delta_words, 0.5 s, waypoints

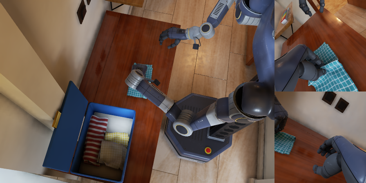R 179 1141 739, -43 90 -6, -87 -40 28, 35, tips 15 22 124, 21 71 125, 4 72 125, -13 72 122, -28 74 109. L 48 1195 561, 0 100 0, -23 0 -97, 0, tips 15 -35 125, 21 -49 125, 4 -49 125, -13 -47 122, -27 -49 110. Base. Camera 1233, 2 93 37, 100 -2 0

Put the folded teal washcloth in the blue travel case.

R right 0 close 1t500499500i500500500m500500500r500500500l500500500 L left 2 up 97 near 3 tipaway 0t504465484i497518491m500507496r500500500 B500500500
